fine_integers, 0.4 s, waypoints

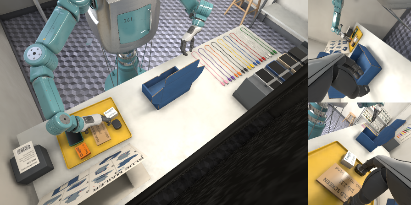R 494 -426 59, 0 2 -100, 8 100 2, 89, tips 15 -5 124, 21 99 125, 4 99 125. L 393 189 151, 31 1 -95, -13 99 -3, 30, tips 15 -24 124, 21 -69 125, 4 -70 125. Base. Camera 892 -429 890, -38 32 -87, 56 83 6
49387,-42609,5913,-1260,-31351,-370,8930,1502,-545,12434,2110,9885,12548,415,9885,12517,39321,18861,15136,-1846,28201,-159,3022,1480,-2420,12431,2064,-6921,12504,381,-6964,12528,0,0,0

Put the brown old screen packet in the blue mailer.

49434,-42638,1535,-1264,-31402,-269,8880,1511,-534,12438,2104,9856,12547,420,9917,12511,39333,18859,15119,-1847,28204,-157,3047,1497,-2428,12432,2062,-6927,12502,382,-6946,12523,-1,1,0
